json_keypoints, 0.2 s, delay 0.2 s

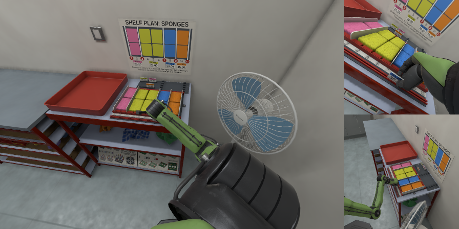R 519 -411 39, 8 -4 -100, 59 -80 8, 12, tips 15 33 124, 24 61 125, 7 60 125, -10 42 61. Base. Head -49 46. Camera 103 -61 617, 46 -52 -72, -75 -66 0
{"arm": {"points": [509.2, -406.4, 158.1, 509.8, -397.8, 37.3, 528.9, -423.9, 39.9], "thumb": [15.4, 33.1, 124.3], "index": [23.6, 60.7, 125.0], "middle": [6.5, 60.4, 125.2], "ring": [-10.0, 41.7, 60.5]}, "base": [0.0, 0.0, 0.000], "head": [-0.851, 0.798]}

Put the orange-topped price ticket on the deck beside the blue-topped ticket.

{"arm": {"points": [510.0, -404.7, 179.6, 510.3, -397.4, 58.6, 529.7, -423.9, 61.6], "thumb": [15.5, 32.2, 124.3], "index": [23.6, 60.9, 125.1], "middle": [6.5, 60.7, 125.2], "ring": [-10.0, 40.2, 66.1]}, "base": [-0.1, 0.0, 0.000], "head": [-0.850, 0.798]}
